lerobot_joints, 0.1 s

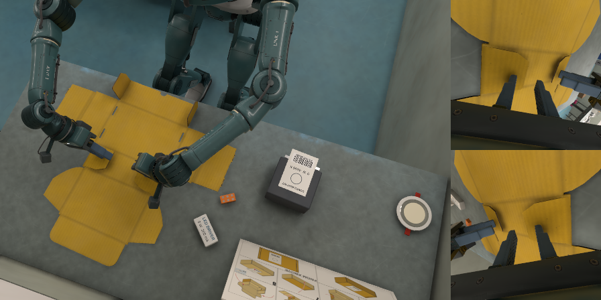R joints 79 17 -78 45 -68 73 -160, 623 -57 37, -1 62 -78, 1 -78 -62, 32. L joints 81 19 -84 48 -63 70 -159, 621 62 35, 1 -61 -79, 0 -79 61, 32. Torso joints 287. Base. Camera 802 394 1080, -30 -13 -95, -39 92 0
{"right_j1.pos": 79.1, "right_j2.pos": 17.4, "right_j3.pos": -77.6, "right_j4.pos": 45.0, "right_j5.pos": -68.1, "right_j6.pos": 73.3, "right_j7.pos": -159.5, "right_grip.pos": 29, "left_j1.pos": 81.5, "left_j2.pos": 19.3, "left_j3.pos": -84.3, "left_j4.pos": 47.8, "left_j5.pos": -63.4, "left_j6.pos": 70.0, "left_j7.pos": -158.5, "left_grip.pos": 29, "t1.pos": 287.4, "forward.pos": 0.0, "left.pos": 0.0, "turn_left.pos": 0.0}

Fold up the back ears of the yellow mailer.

{"right_j1.pos": 80.2, "right_j2.pos": 17.4, "right_j3.pos": -79.0, "right_j4.pos": 45.4, "right_j5.pos": -67.6, "right_j6.pos": 73.4, "right_j7.pos": -158.8, "right_grip.pos": 45, "left_j1.pos": 82.7, "left_j2.pos": 19.2, "left_j3.pos": -85.6, "left_j4.pos": 48.0, "left_j5.pos": -63.0, "left_j6.pos": 70.3, "left_j7.pos": -157.7, "left_grip.pos": 45, "t1.pos": 287.2, "forward.pos": 0.0, "left.pos": -0.1, "turn_left.pos": 0.0}
